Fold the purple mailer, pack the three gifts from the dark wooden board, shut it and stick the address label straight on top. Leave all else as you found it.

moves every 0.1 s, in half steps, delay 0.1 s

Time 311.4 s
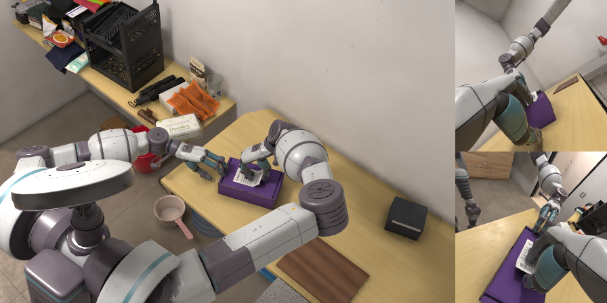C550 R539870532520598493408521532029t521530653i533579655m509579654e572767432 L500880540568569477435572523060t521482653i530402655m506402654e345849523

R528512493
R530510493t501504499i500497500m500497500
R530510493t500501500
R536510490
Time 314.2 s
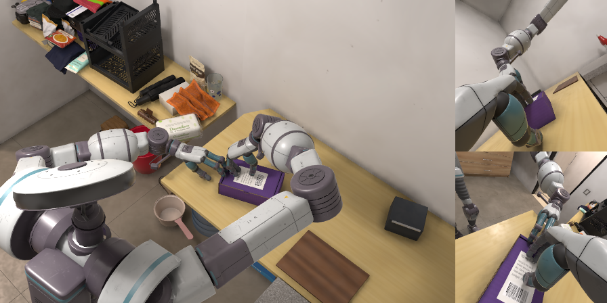C550 R529868536523597492408524532043t521531653i535596656m509592656e567763439 L500881540568570477434572523070t521488653i530398654m506397654e344849523

R543446472504508508500t500488500i499502499m500507499 L490468502502498506500t500515500i500486501m500483500e483462519
R566458451507512514500t500488500i499499499m500504499 L484450499502496510500t500513500i500487500m500489500e473442525
R581466438507516516500t500488500i499501500m500504500 L480438493503492518500t500505500i500492499m500495500e464414538
R585470436509516518500t500488500i500507500m500507500 L479438485503488526500
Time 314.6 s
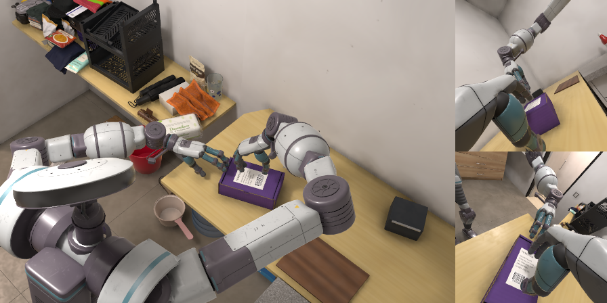C550 R538857530516599495409517539065t521517654i534602654m509602655e573759427 L497873541565573479430568522100t521503653i530384655m506382654e341842527

R581474438509516518500t500488500i500510500m500510500 L477442485503486530500e468380548
R579476440507516518500t500488500i500511500m500511500 L477448485503486530500e476386541
R577474442507516516500t500490500i500509500m500510500 L479452485503486530500e486398533
R577476444507516516500 L479454485503486530500e493418524
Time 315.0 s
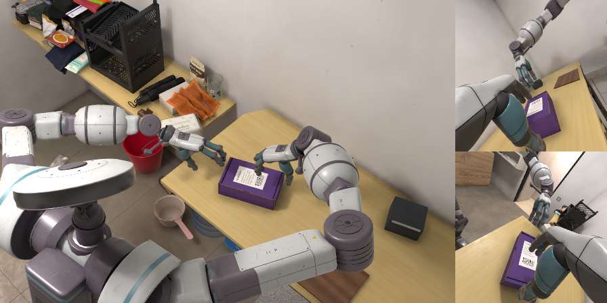C550 R555850517504600500413503550091t521503654i534614655m509614655e583762404 L492861538550586488416551516100t521502654i530382655m506382654e334818536

R579472442509516516500 L481450485505486530500
R581474440507516516500 L481454483504484532500
R570478447507516514500 L481452485504482532500
R552484461505512512500e504508448 L481452487506484532500
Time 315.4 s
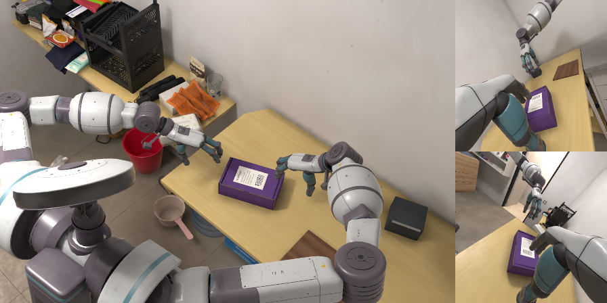C550 R571844505493600506420491560099t521498654i534617655m509618655e587766384 L487851535531595495405531507100t521502654i530382655m506382654e333803540

R529494479502506506500 L483460489505486528500
L488470493503490520500
L492486496501494512500
hold
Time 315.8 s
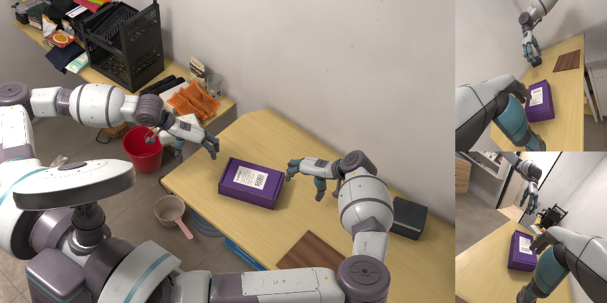C550 R577842501489599509423486563099t521498654i534617655m509618655e587767376 L484843533515599501401515499100t521502654i530382655m506382654e336796543

hold
hold
hold
hold
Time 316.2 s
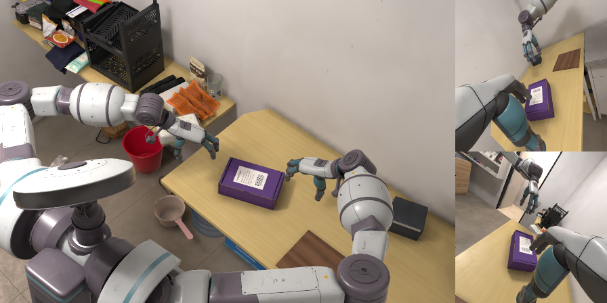C550 R576842501490599509423486563099t521498654i534617655m509618655e587767377 L483843533513599501401513498100t521502654i530382655m506382654e337795543

hold
R498502498
hold
R500502498
hold
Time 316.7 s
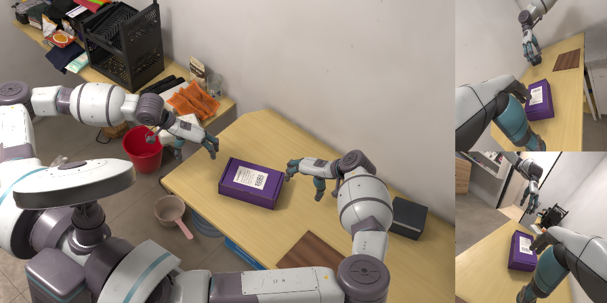C550 R576842501490599509423487563099t521498654i534617655m509618655e587767376 L483843533513599501401513498100t521502654i530382655m506382654e337795543

hold
hold
hold
hold
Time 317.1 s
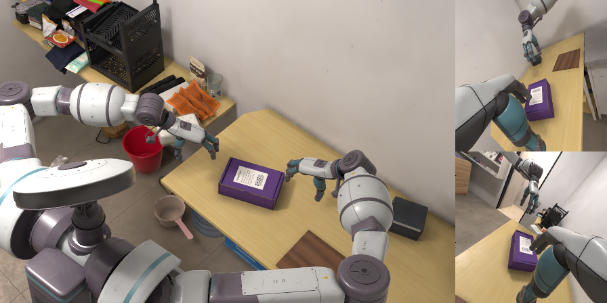C550 R576842501490599509423486563099t521498654i534617655m509618655e587767376 L483843533513599501401513498100t521502654i530382655m506382654e337795543

hold
hold
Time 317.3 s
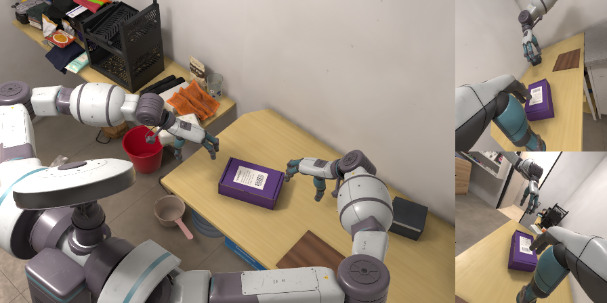C550 R576842501490599509423486563099t521498654i534617655m509618655e587767376 L483843533513599501401513498100t521502654i530382655m506382654e337795543

hold
hold
hold
hold
hold
hold
hold
hold
L500500500
done
